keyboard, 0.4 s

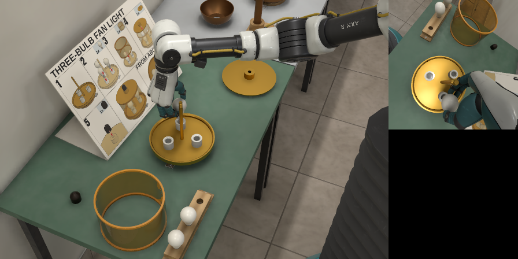R -53 990 972, 29 88 37, -47 47 -75, 33, tips 15 21 125, 24 69 126, 6 69 125, -10 43 56, -22 42 51. Base. Camera 1115, -1 75 66, 100 1 0

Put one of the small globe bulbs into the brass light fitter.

> d2 f2 s2 i1 x15 thumb 0 3 -2 index 0 -2 -1
